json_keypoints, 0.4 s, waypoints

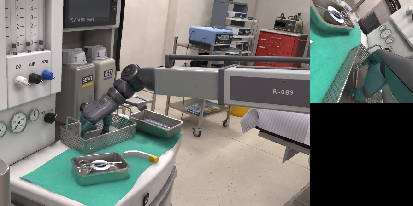R 692 -331 23, 23 -13 -96, 72 68 8, 43, tips 14 5 121, 15 90 121, 6 36 87, -9 31 78, -19 32 70. Camera 563 635 463, -6 -95 -30, -99 2 11
{"arm": {"points": [664.5, -315.9, 138.3, 669.3, -353.2, 20.0, 715.2, -309.7, 25.2], "thumb": [14.1, 4.5, 120.8], "index": [15.1, 89.6, 121.0], "middle": [6.1, 36.3, 86.7], "ring": [-8.8, 31.5, 78.0], "little": [-18.7, 31.8, 70.2]}}

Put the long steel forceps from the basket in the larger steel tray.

{"arm": {"points": [663.3, -310.1, 136.3, 676.3, -356.0, 21.7, 721.8, -312.3, 26.8], "thumb": [14.8, 5.5, 120.8], "index": [15.6, 89.6, 120.4], "middle": [6.6, 36.0, 86.7], "ring": [-8.9, 31.4, 77.7], "little": [-18.1, 32.5, 69.7]}}
